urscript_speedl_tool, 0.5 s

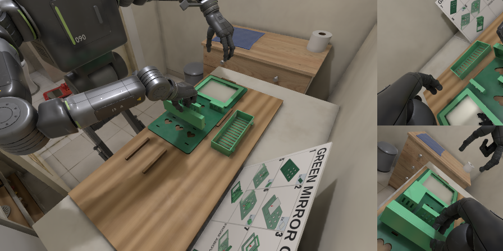R -44 470 520, 7 99 8, 62 -11 78, 12, tips 15 31 124, 24 58 125, 7 58 125, -10 43 56, -22 42 51. L 94 363 704, 0 100 0, -65 0 76, 80, tips 15 1 124, 24 -94 125, 7 -94 125, -10 -40 66, -22 -39 60. Base. Camera 1440, -4 74 67, 100 6 0

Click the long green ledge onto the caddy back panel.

speedl(in_tool([0.000, -0.001, -0.001, 0.00, 0.00, 0.00]), a=5) # right
rq_move(255) # right
set_thumb([0.000, 0.000, 0.000]) # right
set_index([0.002, 0.002, 0.001]) # right
set_middle([0.000, -0.001, -0.003]) # right
set_ring([0.000, 0.000, 0.000]) # right
set_little([0.000, 0.000, 0.000]) # right
speedl(in_tool([-0.002, 0.000, 0.000, 0.00, 0.00, 0.00]), a=5) # left
rq_move(43) # left
set_thumb([0.000, 0.000, 0.000]) # left
set_index([0.000, 0.000, 0.000]) # left
set_middle([0.000, 0.000, 0.000]) # left
set_ring([0.000, 0.000, 0.000]) # left
set_little([0.000, 0.000, 0.000]) # left
set_base([0.000, 0.000, 0.000])
